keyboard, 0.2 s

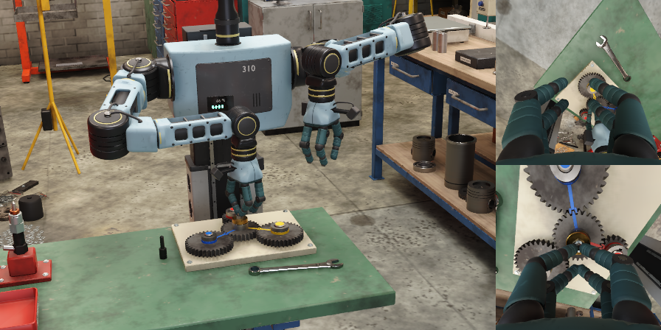R -31 715 1666, 0 100 1, -57 -1 82, 1, tips 18 -8 128, 19 9 128, -19 4 130, -19 -5 130. L 149 570 1624, 0 100 0, -56 0 -83, 29, tips 18 23 131, 19 -23 131, -19 -23 131, -19 23 131. Base. Camera 796, -1 34 94, 100 4 0

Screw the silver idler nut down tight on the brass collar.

R> r1 w1 q2 x1 L> x1
